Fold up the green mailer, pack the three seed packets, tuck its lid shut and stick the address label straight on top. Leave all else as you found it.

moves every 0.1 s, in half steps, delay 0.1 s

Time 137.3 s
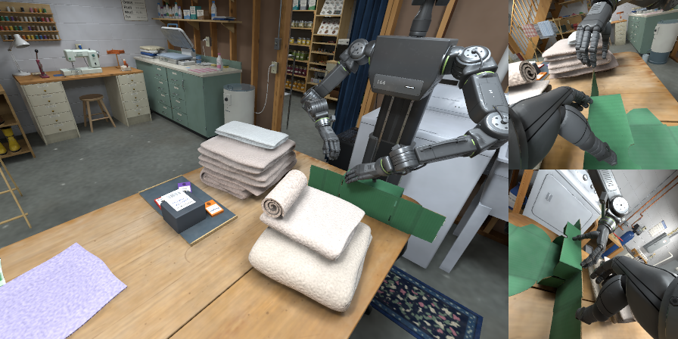C531 R583616480501599485537486408054t513506605i518573605m503573606r490574602l477575591e580589580 L609628453520587545595495468081t513509604i518411604m503410605r490410603l476412585e692570433

hold
hold
R477522476498490502500
R454542452497478505500 Lt498495501
R439572434495472507500 Lt498496500
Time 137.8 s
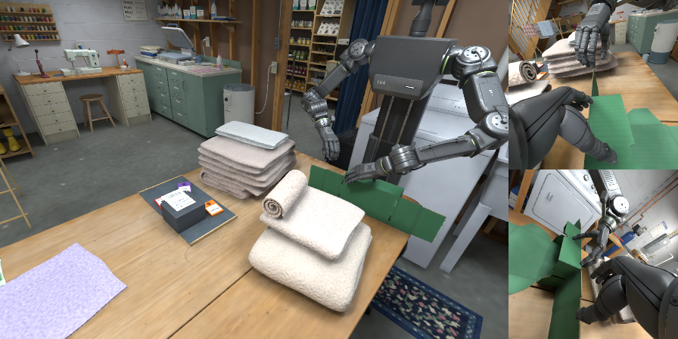C531 R582618479500599485539486409054t513506605i518573605m503573606r490574602l477575591e580589579 L609628454520587545595495468081t514508604i518411604m503410605r490410603l476412585e692570433

R441592436498472509500 Lt497497500i495513503
R459604455497482507500 Lt497498500
R482602479 Lt497498500
R511576514498496502500 Li494513502
R536546542498498502500
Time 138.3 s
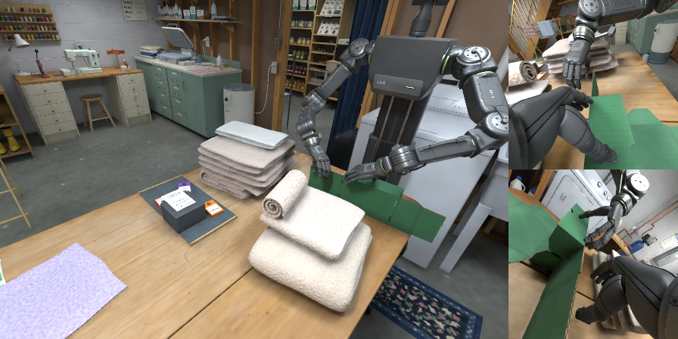C531 R573635469499599483552486416054t513506605i518573605m503573606r490574602l477575591e579589565 L609628453520587545595495468081t514508603i518412605m503410605r490410603l476412585e692570433

R538522550493496503500 Lt497497500
R527514546489494506500
R515512538483492507500
R510514533479490508500e517508550
R515516536475488509500
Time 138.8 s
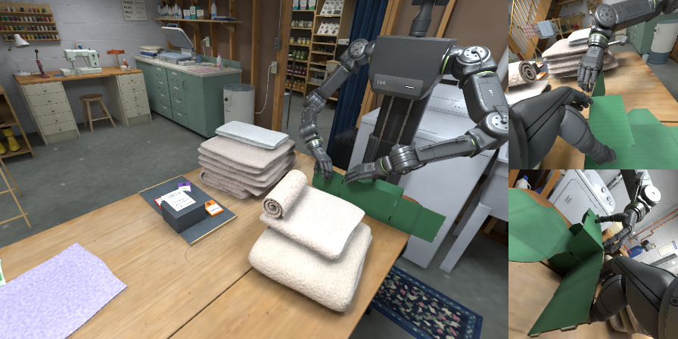C531 R578639477497597477555482419055t513506605i517574605m503573606r490574602l477575591e583591574 L610628454520587545595495468081t513508603i518412604m503410605r490410603l476412585e692570433

R519518537474486511500
R534518538470484514500
R545520536468482516500i501499500 Lt496497501
R563520531469480518500
R576522524469480520500
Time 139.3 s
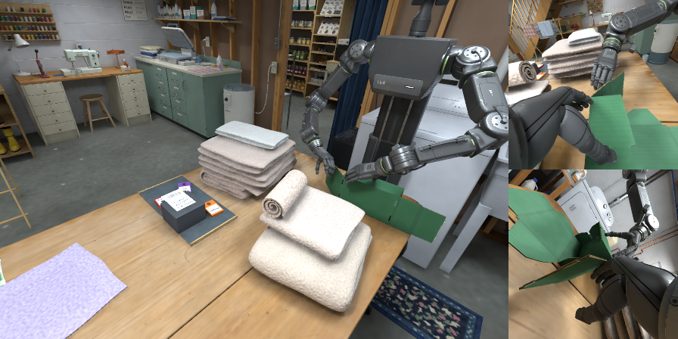C531 R583642484492590458565473429054t513506605i517573605m503573606r490574602l477575591e588593585 L609628454520587545595495468081t514508603i518413604m503410605r490410603l476412585e692570433

R586520514469480520500
R591520507469480520500
R582520505472484522500 Lt496498500
R570518505476488525500
R557518501479490526500i499500500m501502499 L506518499
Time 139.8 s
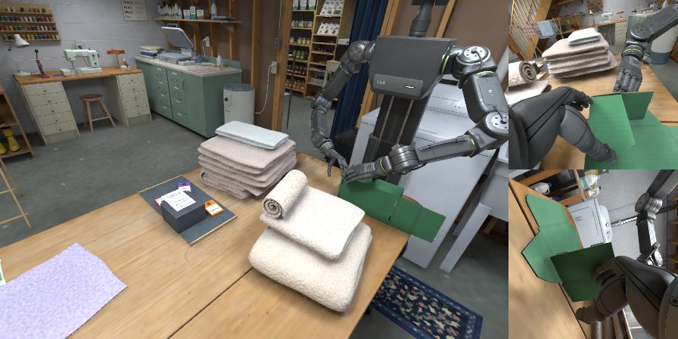C531 R599645486487578439577469444053t513506605i518572605m503572606r490574602l477575591e597596592 L609628454520587545595495468081t513508603i518412604m503410605r490410603l476412585e692570433

R548518497481492528500
R541522488481494528500
R533524482483496528500m500505500 Lt496498500
R528530474484498525500l500502500 Li494512502
R522534467488500525500r500505500l501503500
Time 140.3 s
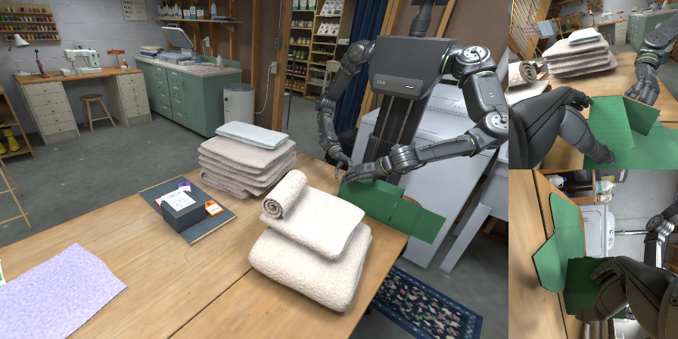C531 R607648485477566429584477451054t513506605i517573605m504574605r490570602l477572592e604598595 L609628454520587545595495468081t511509603i517414605m503410605r490410603l476412585e692570433

R513538461490502522500m500499500 Lt499497500
R507538460492502522500r499506500 Li495511502
R500530467495502515500 Lt500497500
Rr499506500 Lt500498500
Rl499500500 Lt501498500
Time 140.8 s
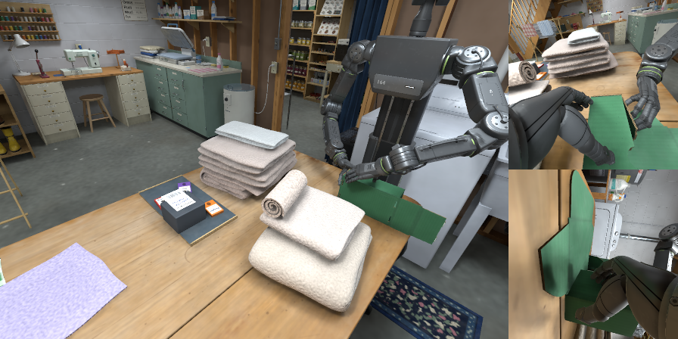C531 R610653479468557424586485452054t513506605i517573605m504574605r490574602l477575592e611601589 L610628453520587545595495468081t511508603i517413605m503410605r490410603l476412585e692570433

hold
Rr499501501
Rr499500501
Rr499499501 Lt501499501
Rr499498500
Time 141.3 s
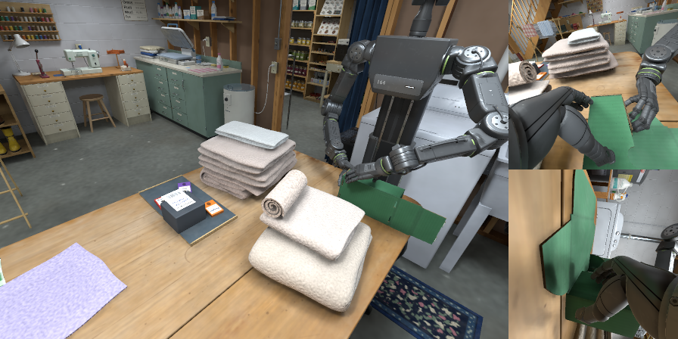C531 R610653478467557424586486452054t513506605i517573605m504573605r489577602l476575592e611602588 L609628453520587545595495468081t512508603i517413605m503410605r490410603l476412585e692570433

hold
Rr500497500
Rr500496500
R499508494500504502500t500504500i500495500m500496500r500495500l500495500
R501510482497508507500t500505500m500495500r500495500
R502514469496512509500i500495500r500495500l500495500
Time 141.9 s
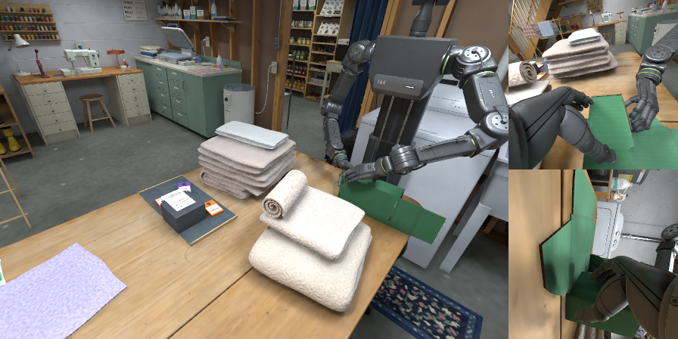C531 R610653478467557424586486452053t513506605i517572605m504573605r489575602l477574592e611602588 L609628453520587545595495468081t513508603i517413605m503410605r490410603l476412585e692570433

R499514464496512511500t500504500i500495500m500495500r500495500l500496500 Li496512502
R495512464496512513500t500504500i500495500m500495500r500495500l500495500
R491508473500512512500t500504500i500495500r500495500l500495500
R486502482502512512500t500504500i500495500m500496500r500495500l500495500
R484498489504512509500t500504500i500495500m500496500r500501500l500495500
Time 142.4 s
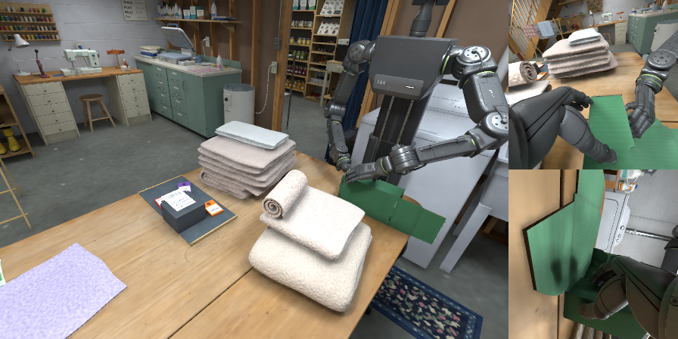C531 R609654472457552426583491446039t513513605i517563605m504565605r490568602l476565592e614603583 L609628453520587545595495468081t513508603i518413605m503410605r490410603l476412585e692570433

R482496491504512509500t500504500i500495500m500496500l500498500 Lt500498500
R482496493506512509500t500504500i500495500m500498500l500501500
R482498493506512511500t500504500i500495500m499501500
R480498493506512511500t499505500i500495500 Li495512502
R483500495506510509500t499505500i501500500
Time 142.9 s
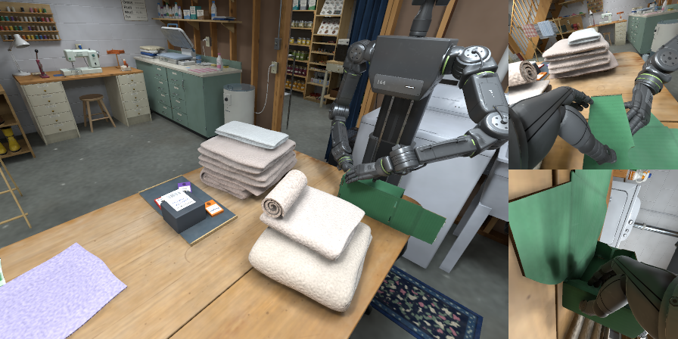C531 R606653470448551431580498439029t513518605i517556605m504563605r490569602l477564592e621604581 L609628453520587545595495468081t514508603i518413605m503410605r490410603l476412585e692570433

Rt500505500 Lt499498501
Rt500505500
Rt500504500i499499500
Rt500504500
Rt501508498i499494499m500498500r500499500 Lt499498500
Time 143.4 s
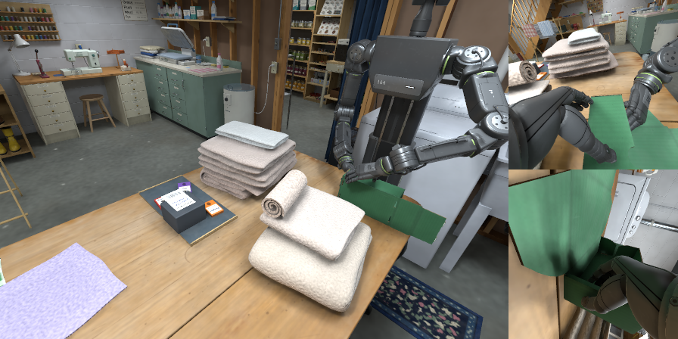C531 R604652470444550435577503436024t513525605i518558606m503564605r490569602l477564592e627605580 L609628453520587545595495468081t513508603i518413605m503410605r490410603l476412585e692570433

Rt502518493i499487496m501495499r500498500l500499500
Rt503528487i499481494m501492498r500496500
Rt503527487r500496500
Ri499484495m500495499r500496500l500498500
Ri499483494r500496500
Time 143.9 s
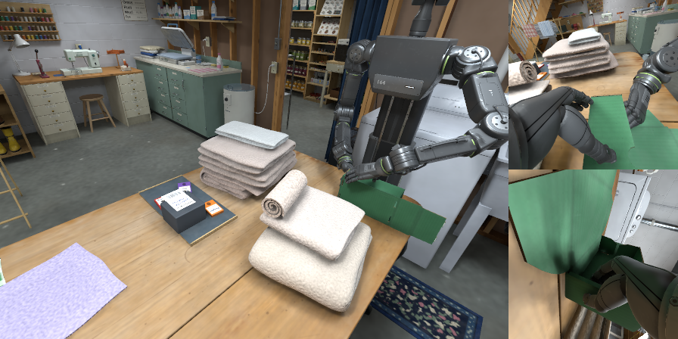C531 R603652470443550435577503436015t513530603i518555605m504558604r490566602l477563592e627605580 L609628453520587545595495468081t513508603i518413605m503410605r490410603l476412585e692570433

R504502497500500500500
Rt502525488r500497500l500499500 Lt498498500
Rr500497500l500499500
hold
Rr500497500l500498500
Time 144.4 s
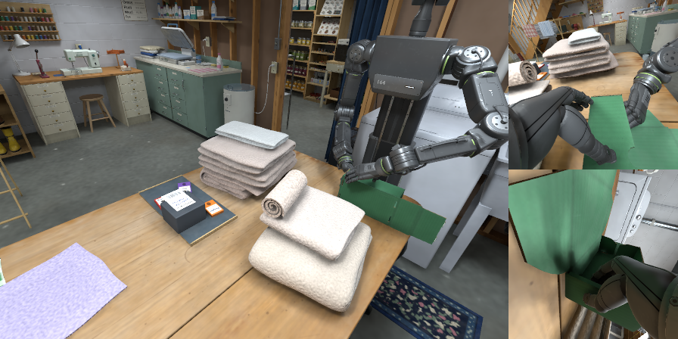C531 R603652470443550435576503436014t513530604i517555605m504558604r490560602l477561592e627605580 L609628453520587545595495468081t513508603i518413605m503410605r490410603l476412585e692570433

hold
Rm500496499r500497500
R506502501
R509502504
Rr500497499l500498500
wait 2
Lt497498500
hold
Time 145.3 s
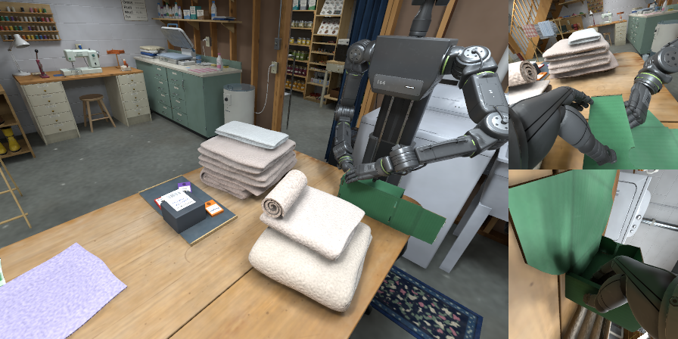C531 R604652470443550435576503435014t512530604i517555605m504558604r490558602l477558592e628605580 L609628453520587545595495468081t514508603i518413605m503410605r490410603l476412585e692570433

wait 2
Rt501514494i500491497m500498499r500498500l500499500
Rt500501500i500499500m500499500r500499500l500499500
R504502501t500501500i500499500m500499500r500499500l500501500
R499502496t500501500i500499500m500499500r500500499l500501500 Li494512502
R494504491i500499500m500499500r500500499l500499500 Lt497498500
R490504488m500499500
R487502486t500504499r500499500 Li495512502
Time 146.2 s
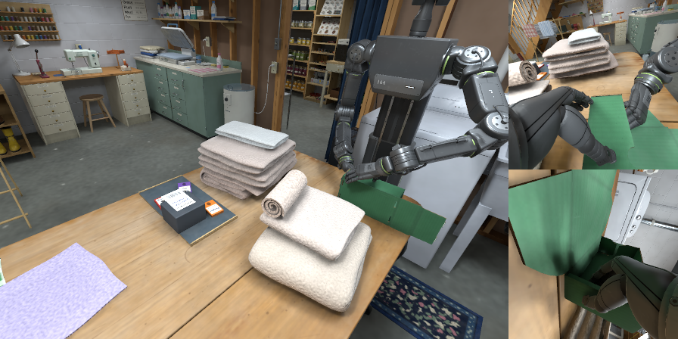C531 R604652470443550435577503436018t512526605i517556605m504558604r490559601l477558592e627605580 L610628453520587545595495468081t513508603i517413604m503410605r490410603l476412585e692570433

hold
Rt500505498i500498499
Rr500500501
Rt499506498
Rt499501500i500499500m500501501r500501501l499500500
Rt500505499i500497499m500499500r500499500
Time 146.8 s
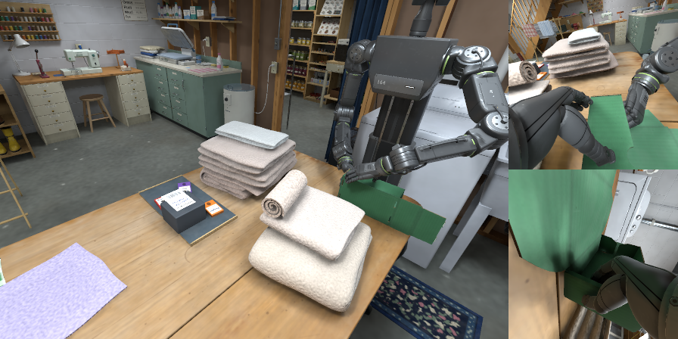C531 R603652469443550435577503436019t513526604i518556605m504558605r490559602l478557592e626605579 L609628453520587545595495468081t512508603i517412604m503410605r490410603l476412585e692570433

Rt500510497i500494499m500498500r500498499 Li496512502
Rt501514495i499492498m500496499r500497499l500499500
Rt501519493i499490497m500495498
Rt502527488i499485495m500492497r500496499l500498500 Lt499498501i497513503
Rt502527487
hold
Rl500498500 Li497512502
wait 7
Lt499499500
hold
hold
hold
R500504500
R502504502
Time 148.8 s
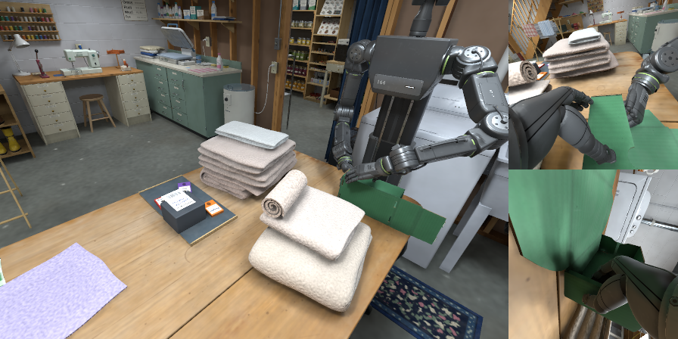C531 R603652469443550435577504436015t514528604i518555605m503557604r489558602l478556592e626605579 L609628453520587545595495469081t513508603i518413605m503410605r490410603l476412585e692570433

R505504503
hold
Rr501496499l500497499 Lt498498500
Li495512502
Lt497498500
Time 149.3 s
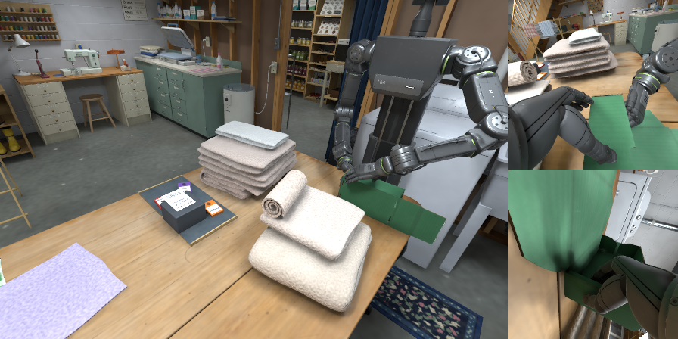C531 R603652469443550435577503436015t513528604i518554605m503557604r489558602l477556592e626605579 L609628453519587545595495469081t514508603i519413605m503410605r490410603l476412585e692570433

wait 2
Rt502523490i500488496m500495498r500497499l501499500 Li494512502
Rt501510497i500495499m500498500r500499500
Rt500501500i499500500m500499500r500500501l500499500 Lt496498500
Rt500501500i499500500m500499500r501500500l499500500
Rm500499500r500499500
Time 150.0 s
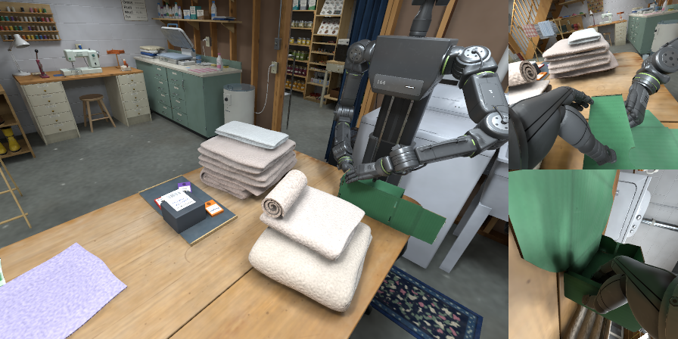C531 R603652469443550435577503436017t513526604i517555605m503557605r490558602l478556592e627605579 L609628453520587545595495468081t514508603i518413605m503410605r490410603l476412585e692570433

Li494512502
hold
Ri501498500m500499499
Rt501504499
Rt501505498r500499499
Ri500498499
Rt501506498
